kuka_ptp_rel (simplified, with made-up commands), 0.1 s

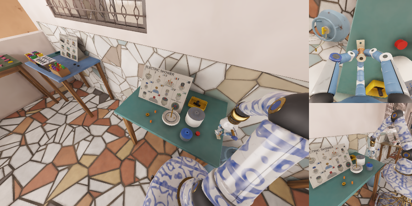R joints 24 25 5 114 -3 41 -85, 452 -138 882, 0 0 -100, 37 93 0, 15, tips 0 -14 146, 15 9 146, -13 8 146. Torso joints 506. Base. Camera 15 177 1528, 63 22 -75, 33 -94 0

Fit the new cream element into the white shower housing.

PTP_REL {A1 -0.02, A2 -2.17, A3 1.21, A4 -0.45, A5 -0.16, A6 2.62, A7 -2.35}
GRIP(0.1)
SET_index({index_x -1.2, index_y -0.5, index_z -0.6})
